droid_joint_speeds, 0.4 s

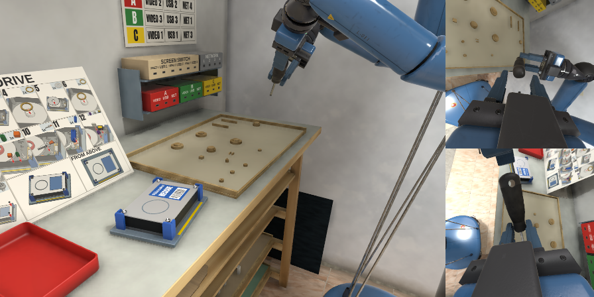R joints -8 -7 122 35 -85 -83, 448 -31 241, 33 63 -70, 91 -1 42, 27. L joints 5 -7 130 52 -98 4, 417 68 307, 27 -76 -59, -32 -65 69, 50. Torso joints 845. Base. Camera 300 830 360, 31 -88 -36, -94 -34 2

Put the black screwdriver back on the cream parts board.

[0.12, 0.10, -0.31, -0.41, -0.16, 0.04, 1.00, 0.04, -0.35, 0.19, -0.67, -0.14, -0.04, 0.47, 0.000, 0.000, 0.000, 0.000]
